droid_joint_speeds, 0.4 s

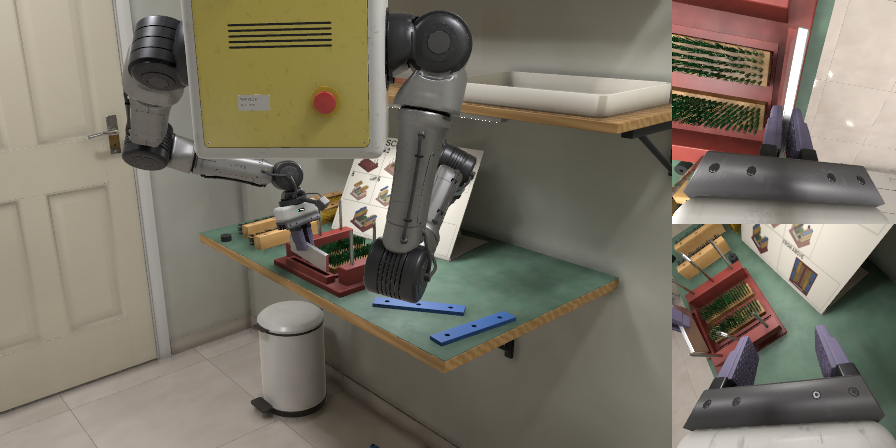R joints -13 -11 15 132 23 -76 143, 397 -228 206, 72 27 -64, 35 -94 0, 70. L joints 52 30 -91 95 -112 64 -71, 411 73 86, -14 -24 -96, -70 71 -8, 10. Torso joints 528. Base. Camera -1093 -216 638, 94 13 -31, 13 -99 -3

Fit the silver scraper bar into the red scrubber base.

[0.00, 0.00, 0.00, 0.00, 0.00, 0.00, 0.00, 0.25, -0.03, 0.01, -0.01, -0.01, -0.04, -0.04, 0.00, 1.00, 0.000, 0.000, 0.000, 0.000]
